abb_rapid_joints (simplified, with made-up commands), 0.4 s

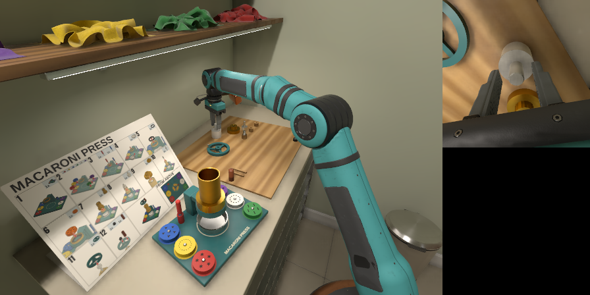R joints 31 31 64 0 85 87, 832 -463 76, 0 0 -100, 88 -47 0, 40. Camera 337 404 559, 41 -75 -52, -89 -46 -4
MoveAbsJ [31.0,31.1,63.7,-0.1,85.0,87.3], v10, fine, tool0;
g_MoveTo 39.8;

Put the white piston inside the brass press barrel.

MoveAbsJ [30.9,31.1,63.8,-0.1,85.0,87.4], v10, fine, tool0;
g_MoveTo 0.0;
